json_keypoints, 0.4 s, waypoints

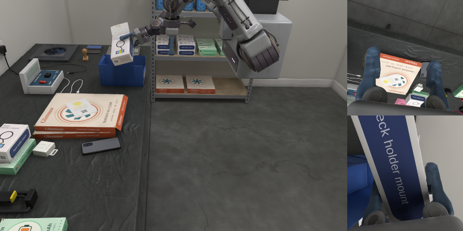R 518 -344 243, 88 24 -42, 33 34 88, 59. L 308 -47 326, 0 0 -100, 0 100 0, 72. Base. Camera 376 1086 726, -7 -84 -53, -100 6 4
{"right": {"points": [412.2, -372.4, 292.7, 504.4, -357.4, 207.6, 530.6, -330.8, 277.6]}, "left": {"points": [307.7, -47.3, 445.9, 307.6, -1.3, 325.9, 307.6, -93.3, 325.9]}, "base": [0.0, 0.0, 0.000]}

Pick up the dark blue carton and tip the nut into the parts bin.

{"right": {"points": [412.6, -371.9, 292.7, 505.3, -356.5, 208.8, 530.6, -330.7, 276.8]}, "left": {"points": [308.0, -46.6, 446.0, 308.0, -0.6, 326.0, 308.0, -92.6, 326.0]}, "base": [-0.2, 0.2, 0.000]}
